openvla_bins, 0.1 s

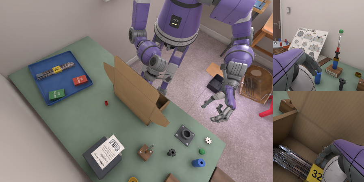R 19 41 751, -11 52 85, -70 56 -43, 52, tips 14 13 125, 24 80 126, 6 81 126, -10 41 64. L 318 92 587, -70 61 37, -25 -69 68, 54, tips 15 -12 124, 24 -81 125, 7 -81 126, -10 -40 66. Base. Camera 686, 11 -52 -85

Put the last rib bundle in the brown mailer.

129 124 122 128 128 128 140 128 128 128 128 128 128 128 128 128 128 128 128 128 128 128 128 128 128 143 128 128 128 128 128 128 128 128 128 128 128 128 128 128 128
